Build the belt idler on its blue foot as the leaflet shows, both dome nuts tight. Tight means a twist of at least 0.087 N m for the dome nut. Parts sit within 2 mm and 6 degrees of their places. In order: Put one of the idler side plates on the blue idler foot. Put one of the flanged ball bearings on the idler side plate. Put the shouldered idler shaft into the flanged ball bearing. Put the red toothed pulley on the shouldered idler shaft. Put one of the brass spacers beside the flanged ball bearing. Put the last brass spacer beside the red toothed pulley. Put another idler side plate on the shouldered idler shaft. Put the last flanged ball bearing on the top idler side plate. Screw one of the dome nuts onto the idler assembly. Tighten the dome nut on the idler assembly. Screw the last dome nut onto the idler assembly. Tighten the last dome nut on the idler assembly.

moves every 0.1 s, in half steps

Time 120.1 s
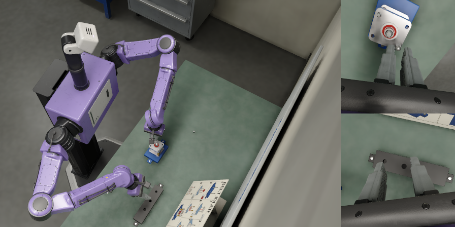C560 R497913374553585493487500401041e395850340 L501916448500600500402500520014e515824522

L500500500500364500500
L500500500500374500500
L499500501500394500500
L505490503500422497503
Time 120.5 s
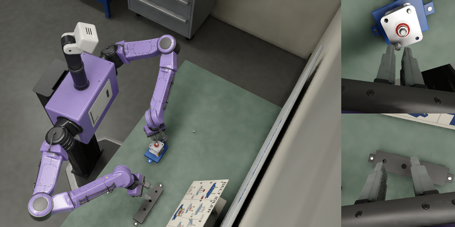C560 R497913374553585493487500401041e395850340 L501916448500600500414500450014e515824522

L518476508499448496500
L533472513498464491503
L547486520495466488500
L557504525495464486503
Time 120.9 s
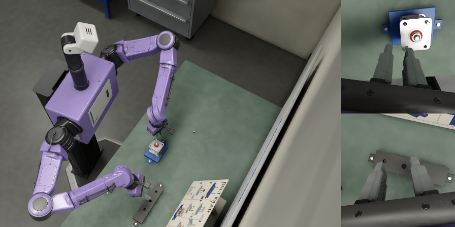C560 R497913374553585493487500401041e395850340 L507913450505600498429503429023e515822526

L564514527497460484500
L566516527497460484504
L566516527497460484500
L564514527495460483503
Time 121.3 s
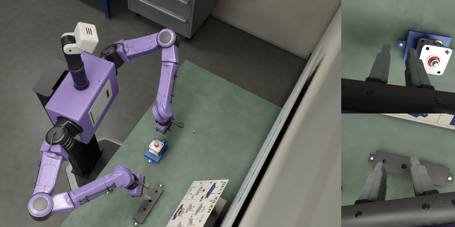C560 R497913374553585493487500401041e395850340 L518915455515599499449506414030e515823530

L562514528495460483500
L564514527495460483504
L565514528497460484500
L565516528497458484503
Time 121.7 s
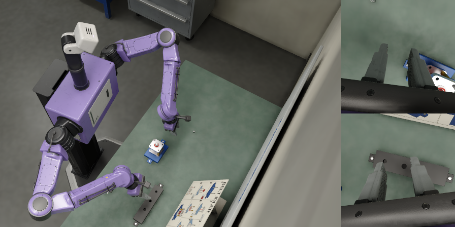C560 R497913374553585493487500401041e395850340 L530918459525597501473508404037e515824532

L563516529497458484500
L562514528495460483504
L562514528495460483500
L563512529495460483504
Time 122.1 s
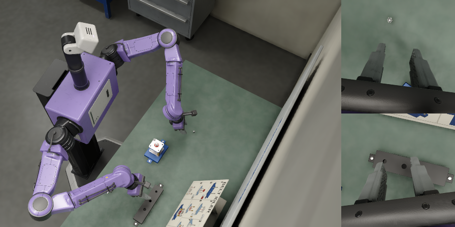C560 R497913374553585493487500401041e395850340 L541921464533594506499506400045e515825533

L563514529497458484500
L563514529495460483503
L561516529495460483500
L555520526495464486500
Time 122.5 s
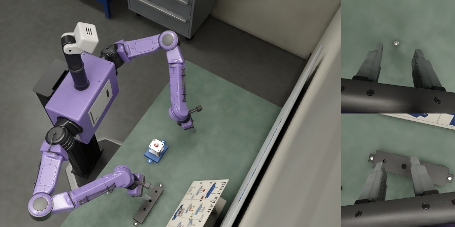C560 R497913374553585493487500401041e395850340 L552923470540591512524502403048e516828532

L544532523498470489500
L529532515499480493500
L514522507
hold
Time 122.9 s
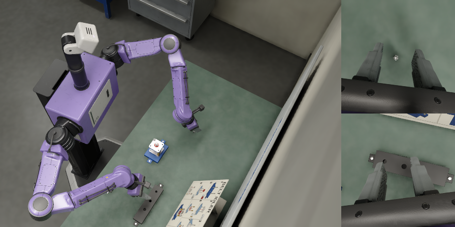C560 R497913374553585493487500401041e395850340 L557928472542589516535500406048e518832530

hold
L499500501
hold
hold
hold
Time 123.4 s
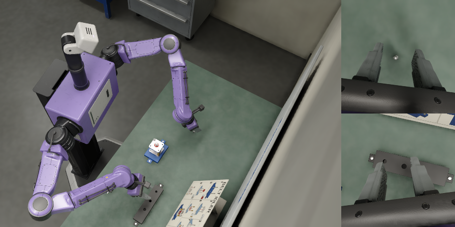C560 R497913374553585493487500401041e395850340 L557928472542589516535500406048e518832530

L500502500
hold
hold
hold
L500506500495498507497
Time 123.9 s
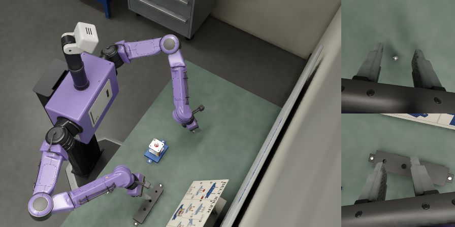C560 R497913374553585493487500401041e395850340 L557928472542589516535500406048e518832530

L497512500492494515490
L494518500486490526500
L492522497484488533493
L492526497481486538500
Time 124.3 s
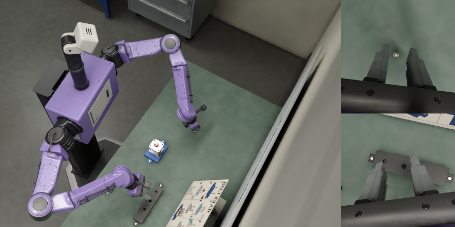C560 R497913374553585493487500401041e395850340 L556931472530595512540499408031e518835534

L490526495482486540493
L490530495481486538500
L490532495482488534500
L495542497487492525500
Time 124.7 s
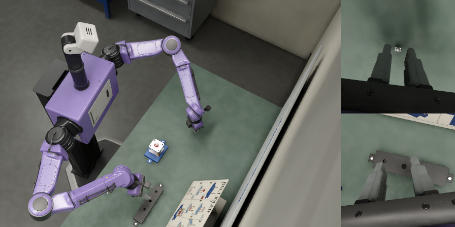C560 R497913374553585493487500401041e395850340 L555936471506600503548500412024e519843537

L499546499
L500536500498498504500
hold
hold
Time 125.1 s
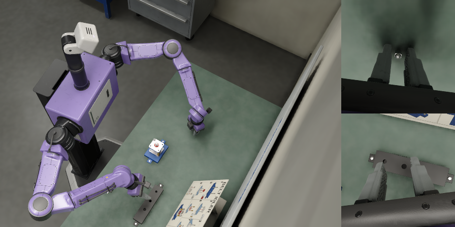C560 R497913374553585493487500401041e395850340 L555943471500600500550500413024e520847536

hold
L499500501500500500476
hold
hold
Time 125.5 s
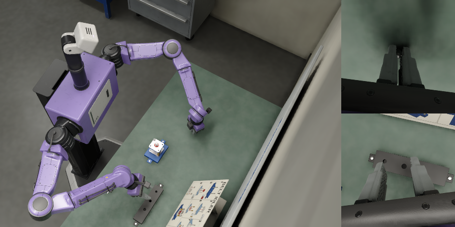C560 R497913374553585493487500401041e395850340 L554943471500600500550500413009e520847536

hold
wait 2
L488474489500498500500
L473448478
L445432455500494500500
